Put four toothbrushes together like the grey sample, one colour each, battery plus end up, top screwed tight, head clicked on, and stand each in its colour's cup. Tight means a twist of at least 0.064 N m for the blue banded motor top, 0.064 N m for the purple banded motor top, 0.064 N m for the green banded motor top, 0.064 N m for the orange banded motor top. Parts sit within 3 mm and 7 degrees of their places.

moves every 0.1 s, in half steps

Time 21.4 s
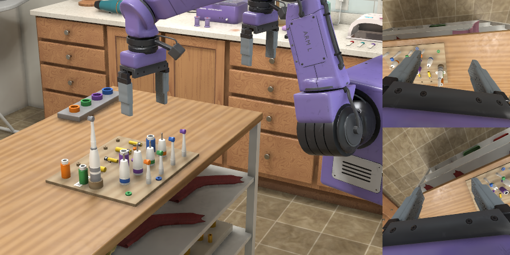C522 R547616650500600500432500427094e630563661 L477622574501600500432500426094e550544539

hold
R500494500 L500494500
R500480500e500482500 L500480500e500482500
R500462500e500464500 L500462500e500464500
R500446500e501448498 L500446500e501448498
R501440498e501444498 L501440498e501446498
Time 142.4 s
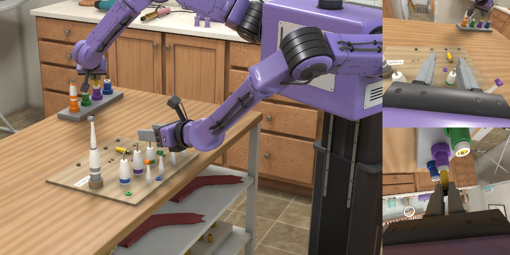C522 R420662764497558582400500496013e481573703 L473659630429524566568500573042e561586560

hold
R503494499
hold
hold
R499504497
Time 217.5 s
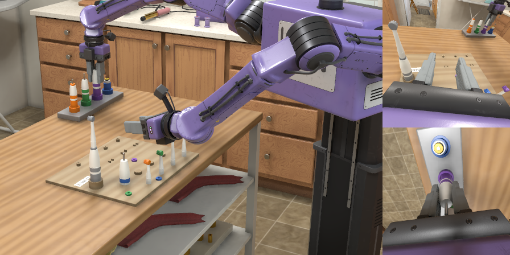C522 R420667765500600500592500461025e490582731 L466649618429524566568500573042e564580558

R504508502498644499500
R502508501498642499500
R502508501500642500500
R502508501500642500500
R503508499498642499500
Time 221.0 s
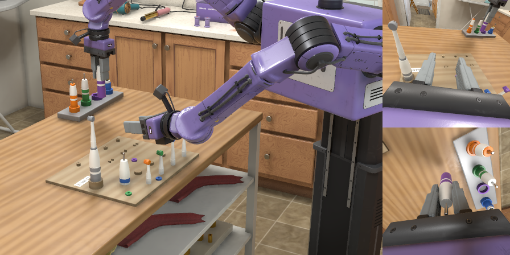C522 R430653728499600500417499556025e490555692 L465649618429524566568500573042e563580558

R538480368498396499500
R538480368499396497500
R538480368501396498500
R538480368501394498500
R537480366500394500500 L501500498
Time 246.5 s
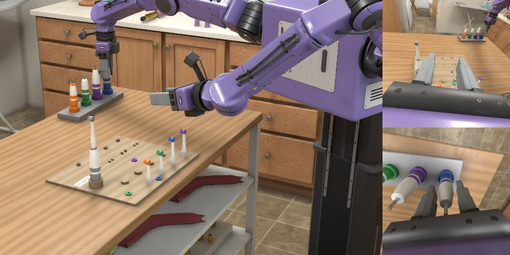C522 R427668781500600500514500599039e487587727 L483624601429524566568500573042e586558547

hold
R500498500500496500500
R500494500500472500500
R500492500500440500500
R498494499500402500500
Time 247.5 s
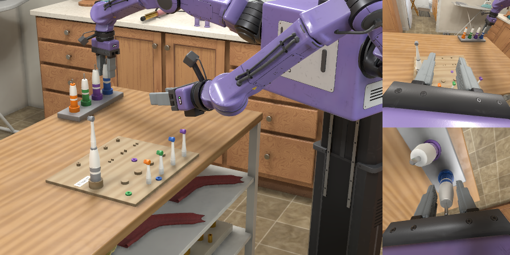C522 R427667781500600500417500556039e488586730 L483624601429524566568500573042e586558547

R499500502500354500500
R502500501500354500500
R501498498500354500500
R501500498500352500500
R500500500500352500500
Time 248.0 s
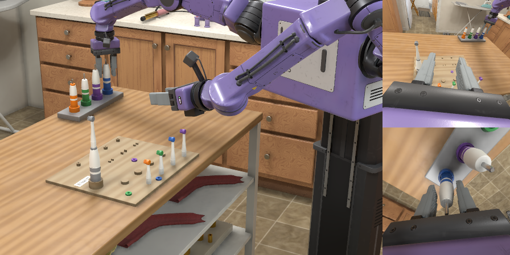C522 R427667781500600500412500452039e490586732 L483624601429524566568500573042e586558547

R500500500500352500500
R500500500500354500500
R501500498500354500500
R503500499500354500500
R500498500502352501500
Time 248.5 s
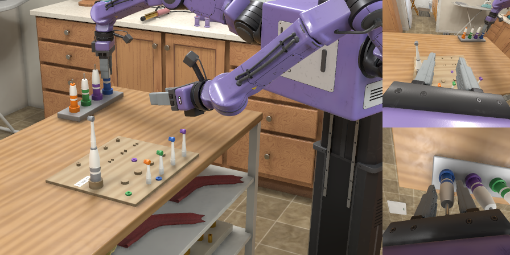C522 R427667781500600500501500400039e492587735 L483624601429524566568500573042e586558547

R500500500502352501500
R500500500500352500500
R500500500500354500500
R500498500500354500500
R502500501502354501500e502498505
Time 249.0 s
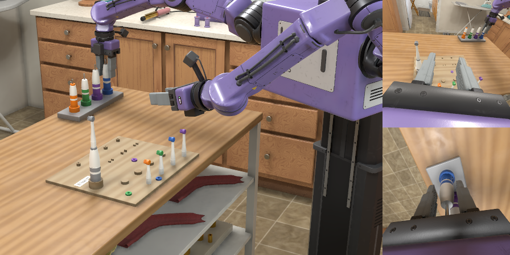C522 R427667781500600500589500455039e495588738 L483624601429524566568500573042e586558547

R501500498502352501500e498494499
R500500500502352501500
R500498500500352500500e498502499
R500498500500354500500
R500498500500356500500
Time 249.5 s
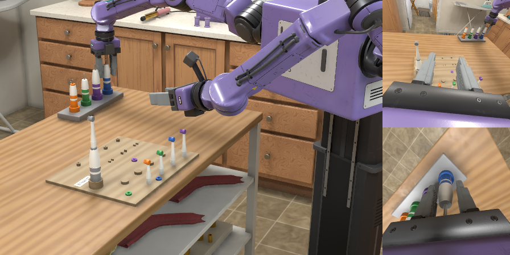C522 R427667781500600500581500558039e495587738 L483624601429524566568500573042e586558547

R500500500500372500500
R500500500500396500500
R502500501500434500500
hold
hold
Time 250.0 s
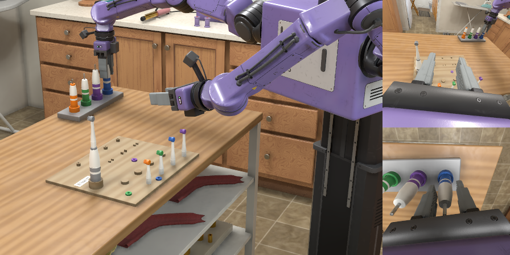C522 R427667781500600500525500597039e496588739 L483624601429524566568500573042e585558547

hold
hold
R500500500502500501477 L494512508
R500500500500504500500 L484524518
R500504500500528500500 L468544531
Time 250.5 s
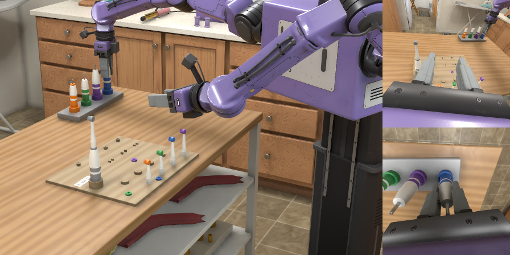C522 R427667781500600500525500597026e496588739 L482625602429524566568500573042e584559548

R500508500500560500500 L455560542
R500508500500598500500 L445574553
R498508499500626500500 L441582557e425574535
R500508500500644500500 L442580558e431572541
R499508502500650500500 L447574553
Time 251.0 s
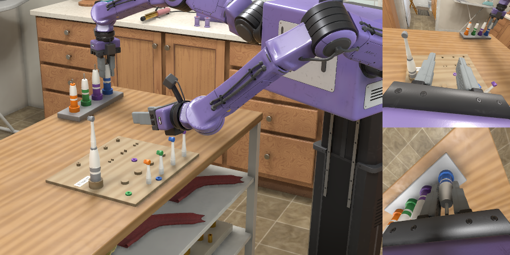C522 R427667781500600500587500550026e494588738 L470642613429524567569500573042e570572553

R499508502500650500500 L458558541
R499508502500650500500 L469542529
R499508502500650500500 L483524516
R499508502500650500500
R499508502500650500500
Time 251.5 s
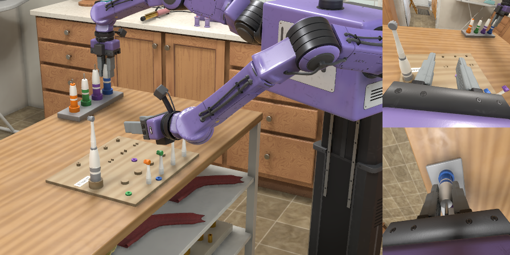C522 R427667780500600500589500455025e492587735 L466649618429524566568500573042e564581558

R499508502500650500500
R499506502500650500500
R499506502500650500500 L497500501
R501508503500650500500
R501508503500650500500
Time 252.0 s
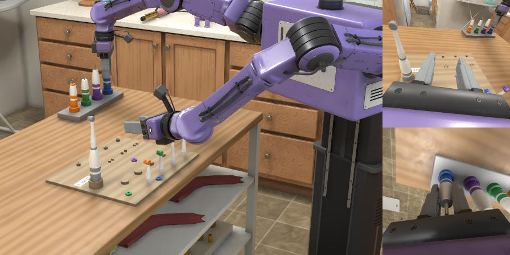C522 R427668780500600499490500401025e490587732 L465649618429524566568500573042e564581558

R501508503500650500500
R501508503500650500500
R501508503500650500500
R501506503501650498500
R501506503501650498500
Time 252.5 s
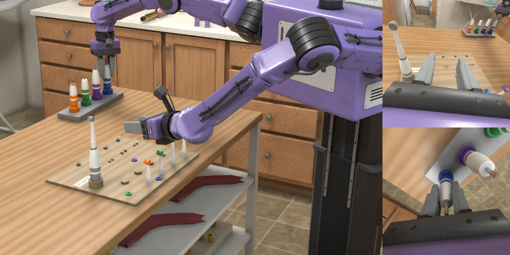C522 R427668780500600500407500464025e488587730 L465649618429524566568500573042e564581558

R501508503501650498500
R501508503500650500500
R502506501500650500500
R502506501500650500500
R500506500498652499500
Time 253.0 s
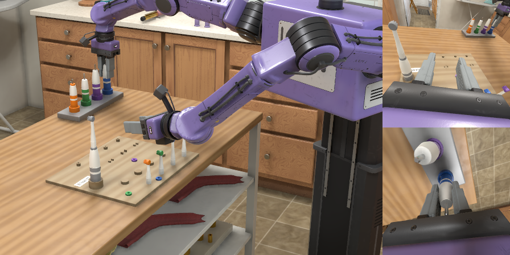C522 R427668781500600500418500558025e487588728 L465649618429524566568500573042e564581558

R500506500498652499500
R500506500498648499500
R500506500500630500500 L500500500
R498506499500606500500
R498506499500568500500
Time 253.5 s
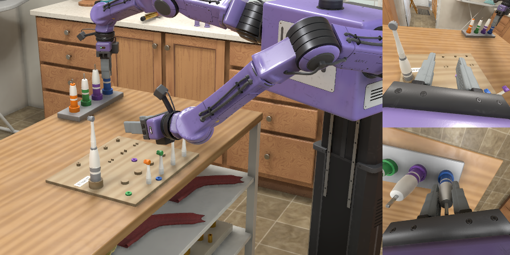C522 R427668781500600500511500599025e486589726 L466649618429524566568500573042e564581558

R498504499
R500492500
R500476500
R501460498500496500500
R501452489500486500500
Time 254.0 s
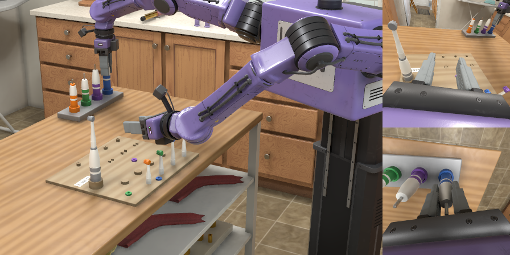C522 R427664781500600500518500598025e486587725 L465649618429524566568500573042e564581558

R508456468500466500500e494446461
R513464441500444500500e490428438
R520470411500420500500
R524472386500404500500
R529474373501394498500
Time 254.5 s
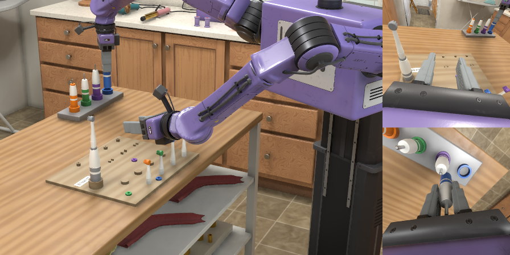C522 R430657765499600500469500595025e485571712 L465649618429524566568500573042e564581558

R530476366501390498500
R531480365499388497500
R529482364499388497500
R528482366499390497500
R528482366498390499500 L500500500
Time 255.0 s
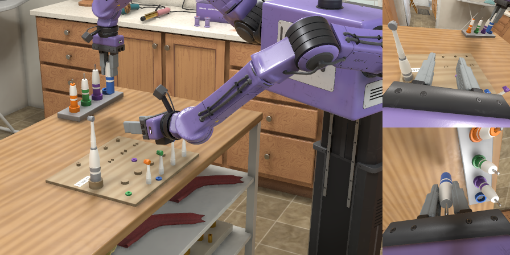C522 R436653737500600501409499542025e491553695 L465649618429524566568500573042e564581558

R529482364498390499500
R529482364498388499500
R527482363501388498500
R527482363501388498500
R527482363498390499500
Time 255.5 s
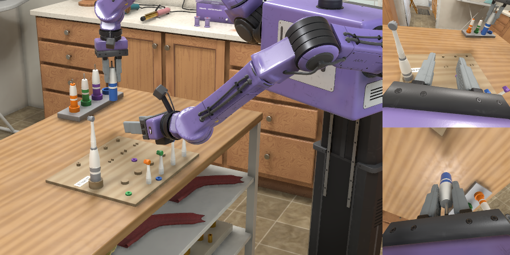C522 R442649708500600501407500463025e502542686 L465649618429524566568500573042e564581558

R528482366498390499500
R528480366498390499500
R528480366500390500500
R526482365500390500500
R526482365500390500500
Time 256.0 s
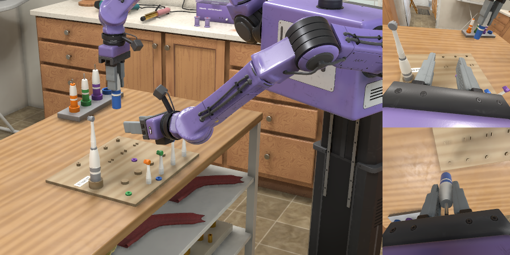C522 R447646683499600501456500410025e511536682 L465649618429524566568500573042e564581558

R526482365499390497500
R528482366499390497500
R528480366498390499500
R528480366498390499500
R528480366498390499500
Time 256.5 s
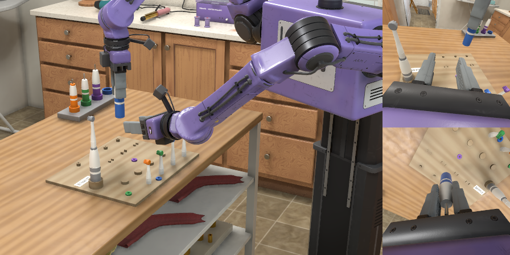C522 R454642651500600500544500410025e514535680 L465649618429524566568500573042e564581558

R527482367500392500500
R525484375499398502500
R524486386500408500500
R520488411498428499500
R514490435498448499500
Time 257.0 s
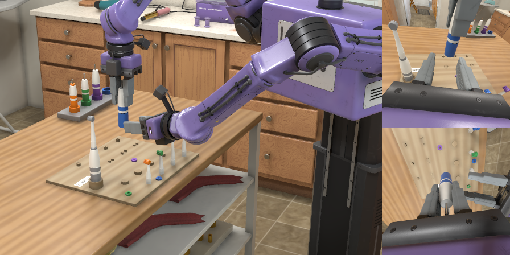C522 R458639628500600501589500454025e510538676 L465649618429524566568500573042e564581558

R507494465498470499500
R504496484
hold
hold
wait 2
L491500509
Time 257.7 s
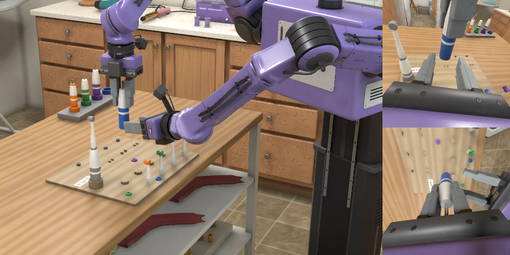C522 R459638624500600500594500467025e509539675 L465649618429524566568500573042e564581558

L482500518
L470500527
L465500531
L466500530
L473498526
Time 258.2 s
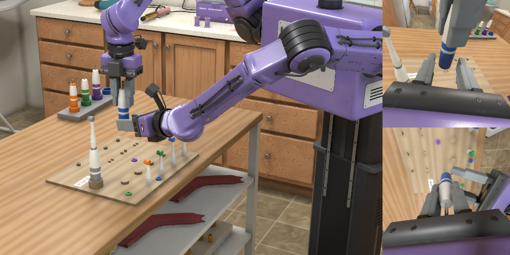C522 R459638624500600500594500466025e509539675 L459649623429524566568500573042e560584563

L483498516
L492498507500500500476
hold
hold
hold
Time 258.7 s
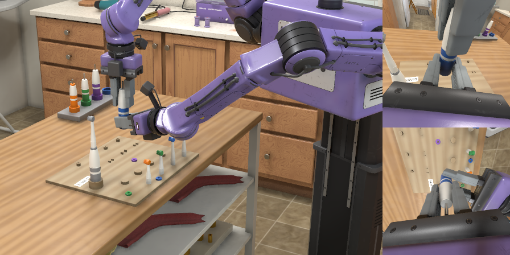C522 R459638624500600500594500466025e509539675 L457649625429524566568500573026e559585565

R500500500500506500500
R500500500500530500500 L502500501500500500490
R500500500500560500500
R502500501500596500500
R500498500500624500500
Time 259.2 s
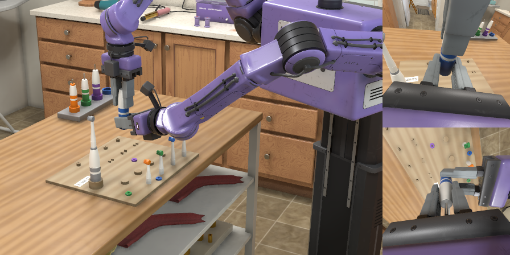C522 R459638624501600500575499434025e511538672 L457649625429524566568500573026e559585565

R500498500500640500500
R500498500502644501500
R500500500502646501500
R500500500502646501500
R500500500502646501500
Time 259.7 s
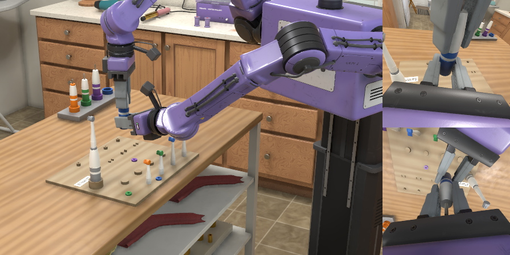C522 R459638624500600500477500403025e520538660 L457649625429524566568499573026e559585565

R500500500502646501500e531512458
R500500500500646500500e518508474
R500500500500646500500e508504489 L500500500
R500500500500646500500e500500500
R500500500500644500500e501500498
